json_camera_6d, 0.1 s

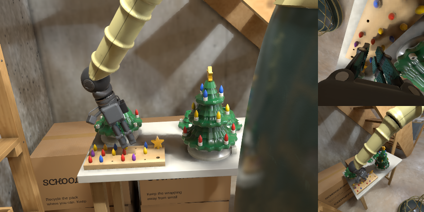R -110 111 917, 35 84 42, -27 -34 90, 20. Base. Camera 504, -6 -93 -36
{"arm": {"position": [-0.110, 0.111, 0.917], "rotation": [-0.896, 0.431, -0.105, -0.268, -0.339, 0.902], "gripper": 0.020}, "base": [0.000, 0.000, 0.000]}

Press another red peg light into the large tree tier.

{"arm": {"position": [-0.108, 0.121, 0.920], "rotation": [-0.896, 0.431, -0.105, -0.268, -0.339, 0.902], "gripper": 0.020}, "base": [0.000, 0.000, 0.000]}
